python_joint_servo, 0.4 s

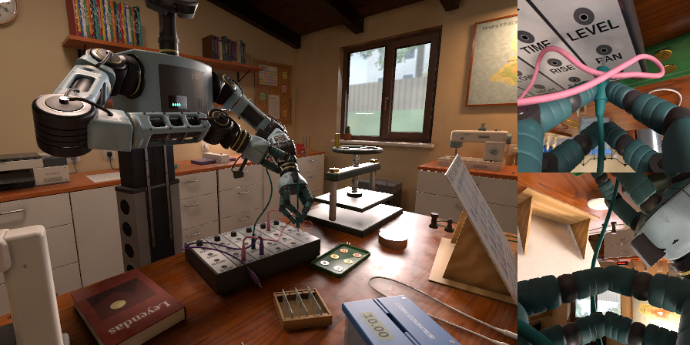R joints 50 46 -77 123 19 -42 -43, 484 7 1012, 61 61 -50, -71 71 0, 0, tips 19 -3 107, 19 6 110, -19 5 108, -19 -4 108. L joints 39 37 -69 100 -142 46 108, 506 37 868, 45 -45 -77, 71 71 0, 4, tips 18 8 129, 19 -12 130, -19 -5 130, -19 5 130. Torso joints 774. Base. Camera 813 -661 1135, -53 83 -18, 85 53 -1
right.servo_j([0.876, 0.795, -1.337, 2.145, 0.340, -0.726, -0.759])
right.gripper.move(0.000)
right.move_thumb(0.019, -0.003, 0.107)
right.move_index(0.019, 0.006, 0.110)
right.move_middle(-0.019, 0.005, 0.108)
right.move_ring(-0.019, -0.004, 0.108)
left.servo_j([0.679, 0.644, -1.204, 1.754, -2.484, 0.806, 1.882])
left.gripper.move(0.004)
left.move_thumb(0.018, 0.008, 0.129)
left.move_index(0.019, -0.012, 0.130)
left.move_middle(-0.019, -0.005, 0.130)
left.move_ring(-0.019, 0.005, 0.130)
torso.move(0.774)
base.move(0.000, 0.000, 0.000)

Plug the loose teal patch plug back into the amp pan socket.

right.servo_j([0.877, 0.796, -1.336, 2.144, 0.342, -0.724, -0.760])
right.move_thumb(0.019, 0.008, 0.098)
right.move_index(0.019, -0.013, 0.089)
right.move_middle(-0.019, -0.013, 0.090)
right.move_ring(-0.019, 0.014, 0.090)
left.servo_j([0.677, 0.638, -1.192, 1.741, -2.463, 0.817, 1.905])
left.gripper.move(0.000)
left.move_thumb(0.018, -0.017, 0.114)
left.move_index(0.019, 0.026, 0.102)
left.move_middle(-0.019, 0.030, 0.101)
left.move_ring(-0.019, -0.031, 0.100)
